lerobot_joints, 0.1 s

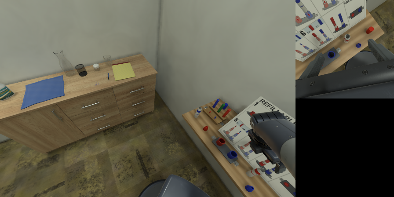R joints -3 9 115 -38 53 -107, 392 -94 230, 19 -49 -85, -76 -62 18, 104. Torso joints 549. Base. Camera 4 199 732, 54 38 -75, 58 -81 0
{"j1.pos": -2.7, "j2.pos": 8.5, "j3.pos": 114.6, "j4.pos": -38.4, "j5.pos": 52.7, "j6.pos": -106.7, "grip.pos": 94, "t1.pos": 549.4, "forward.pos": 0.0, "left.pos": 0.0, "turn_left.pos": 0.0}

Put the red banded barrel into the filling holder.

{"j1.pos": 6.9, "j2.pos": 11.5, "j3.pos": 113.1, "j4.pos": -28.6, "j5.pos": 46.6, "j6.pos": -125.2, "grip.pos": 62, "t1.pos": 549.4, "forward.pos": 0.1, "left.pos": 0.2, "turn_left.pos": 0.0}
